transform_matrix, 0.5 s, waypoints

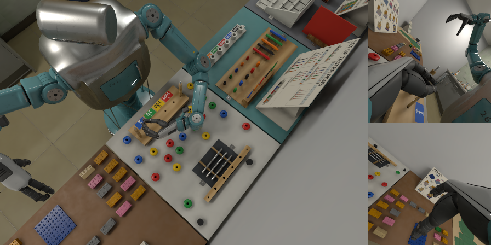R 394 -408 1218, 0 0 -100, 100 0 0, 96, tips 15 -12 123, 21 106 124, 4 106 125. L 384 -52 950, -93 -38 -2, -38 93 1, 3, tips 15 -38 124, 21 -55 125, 4 -56 125. Base. Camera 709 -135 1882, -22 21 -95, 68 73 1
right matrix: 0.000 1.000 -0.001 0.394 1.000 0.000 0.000 -0.408 0.000 -0.001 -1.000 1.218; gripper: 0.096; thumb: 0.015 -0.012 0.123; index: 0.021 0.106 0.124; middle: 0.004 0.106 0.125
left matrix: -0.015 -0.379 -0.925 0.384 -0.013 0.926 -0.378 -0.052 1.000 0.006 -0.019 0.950; gripper: 0.003; thumb: 0.015 -0.038 0.124; index: 0.021 -0.055 0.125; middle: 0.004 -0.056 0.125
base: 0.000 0.000 0.000

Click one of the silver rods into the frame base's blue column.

right matrix: 0.000 1.000 0.000 0.393 1.000 0.000 0.000 -0.408 0.000 0.000 -1.000 1.218
left matrix: -0.010 -0.386 -0.922 0.384 -0.012 0.922 -0.386 -0.052 1.000 0.007 -0.014 0.945; gripper: 0.000; thumb: 0.016 -0.051 0.120; index: 0.020 -0.047 0.122; middle: 0.004 -0.053 0.123
